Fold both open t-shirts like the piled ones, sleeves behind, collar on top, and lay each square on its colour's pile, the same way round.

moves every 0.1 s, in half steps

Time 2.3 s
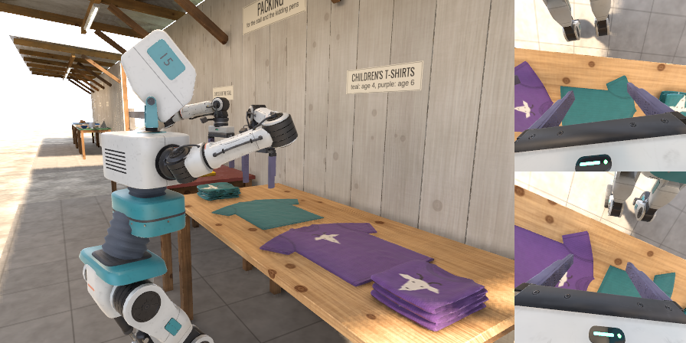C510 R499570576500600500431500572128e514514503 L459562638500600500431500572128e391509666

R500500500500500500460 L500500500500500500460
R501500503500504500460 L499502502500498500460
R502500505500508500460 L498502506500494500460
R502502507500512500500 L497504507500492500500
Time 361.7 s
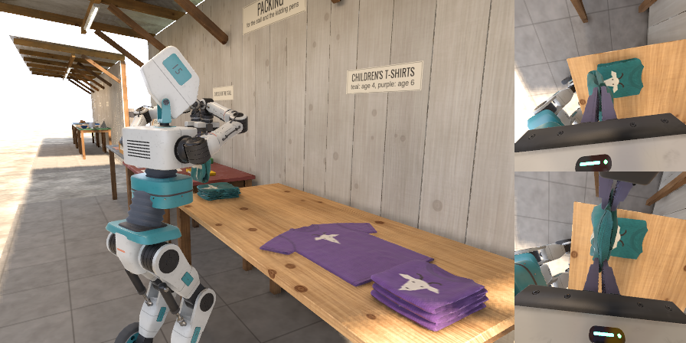C510 R430560725496600507587500549007e477516663 L414560752504600493587500549007e338509748

hold
hold
hold
hold
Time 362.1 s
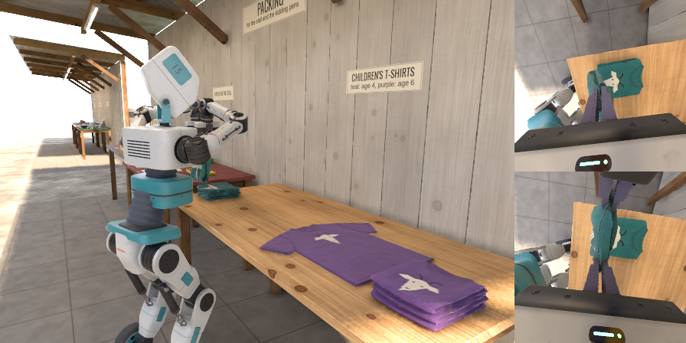C510 R430560725496600507587500549007e477516663 L414560752504600494587500549007e338509748

hold
hold
hold
hold
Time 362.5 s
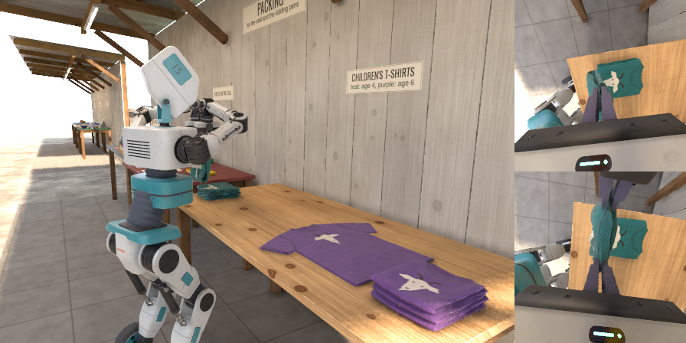C510 R430560725496600507587500549007e477516663 L414560752504600494587500549007e338509748

hold
hold
hold
R502506501 L502506501
R503514503 L503514503500498500500
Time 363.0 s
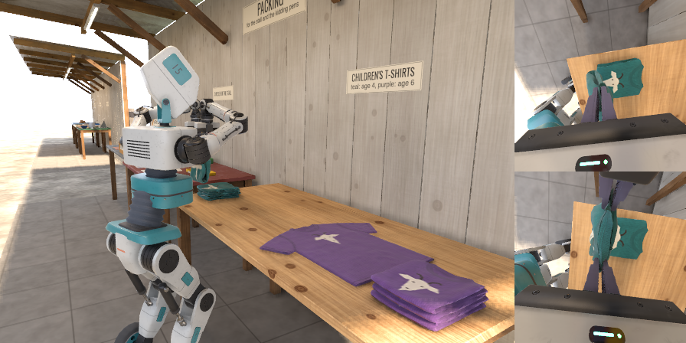C510 R430561725496600507587500549007e477516663 L414561753504600494587500549007e338509748

R504520506 L504520506
R506524507 L504524506
R508528507 L508528507
R512532509 L512532509
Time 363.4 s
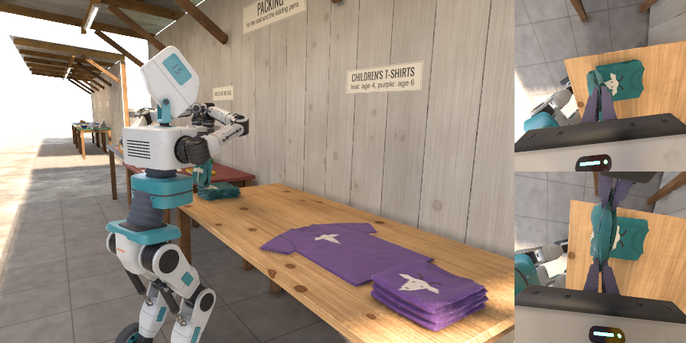C510 R432567726496600507587500549007e478519664 L416567754504600493587500550007e339511749

R515532510501498498500 L517534511
R519532512 L519532512
R523528513 L523528513
R528526517 L528526517
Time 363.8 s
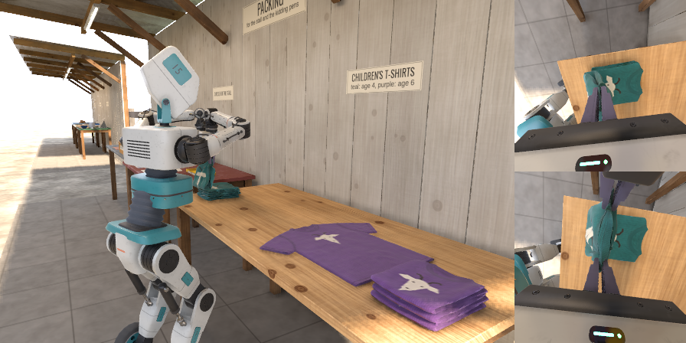C510 R436574729496600507587500550007e480522664 L420574757504600493587500549007e343514750

R530524518 L530524518
R532524518 L532524518
R533524519 L532524518
R534524517 L534524517
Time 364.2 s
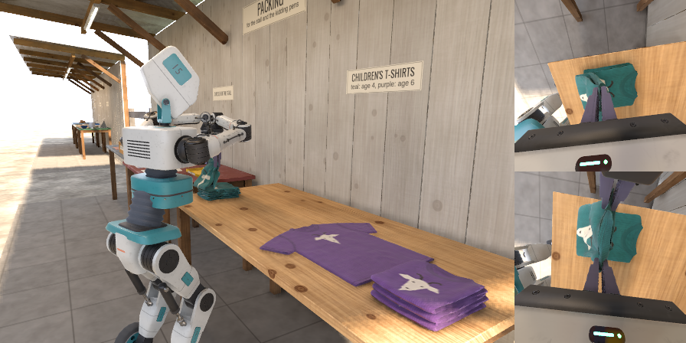C510 R443579733496600507587500550007e481526664 L427579761503600493587500550007e350516751

R530526516 L532526517
R528528517 L528528517
R526530516 L524530516
R523530513 L525530514
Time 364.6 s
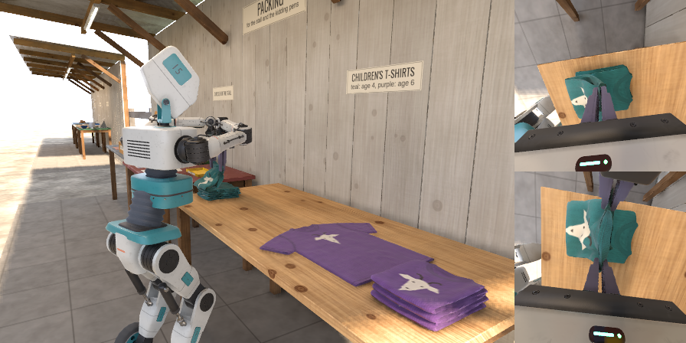C510 R450586737496600507587500550007e482529664 L433586765503600493587500549007e357519751

R521528512 L523528513
R521528512 L521528512
R517526511 L517526511
R514522508 L514522508
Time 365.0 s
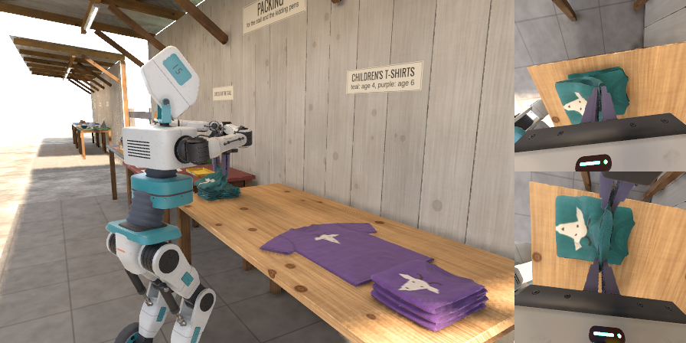C510 R454592739496600507587500550007e482532664 L438592767504600493587500550007e363522751

R511516506 L511516506
R509510505 L509510504
R504506501 L506506502
hold
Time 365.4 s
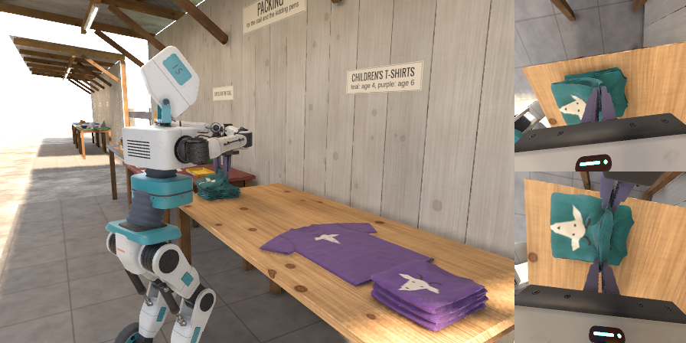C510 R455594740496600507587500550007e482534664 L439594768504600493587500549007e365524751

hold
hold
hold
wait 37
R505502504 L504502501
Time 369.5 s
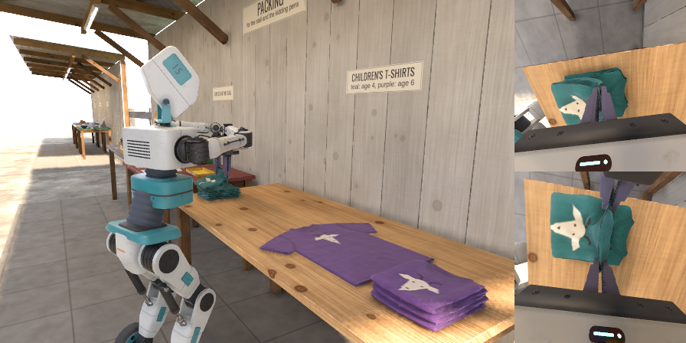C510 R455594740496600507587500550007e482534664 L439594768504600494587500550007e365524751

R509504505499502502500 L507506505498500499500
R512510507 L512510507
R516512508500500500500 L516512508
R516514508 L516514508
